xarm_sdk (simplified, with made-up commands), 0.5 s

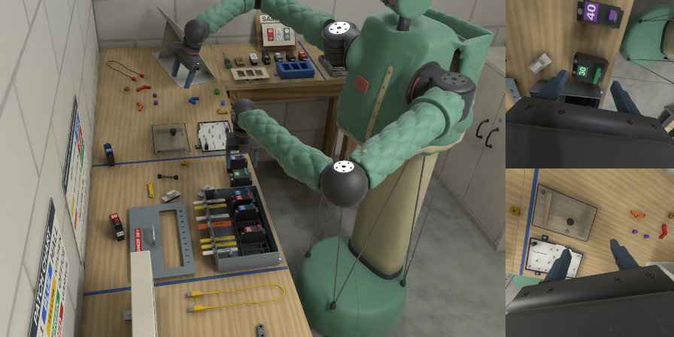R 565 -600 233, 25 -18 -95, 14 -97 22, 72. L 571 -160 104, 0 0 -100, -88 48 0, 82. Base. Camera 1388 973 1137, -49 -63 -60, -82 58 5
right.set_servo_cartesian([564.8, -600.2, 233.3, 167.2, -12.4, 11.0])
right.set_gripper_position(558)
left.set_servo_cartesian([570.7, -160.3, 103.6, 180.0, 0.1, -118.6])
left.set_gripper_position(636)
base.move(0.0, 0.0, 0.0)

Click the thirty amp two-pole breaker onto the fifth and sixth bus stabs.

right.set_servo_cartesian([564.9, -600.1, 233.2, 167.2, -12.4, 11.0])
left.set_servo_cartesian([570.2, -161.4, 64.5, 180.2, 0.2, -119.0])
left.set_gripper_position(559)
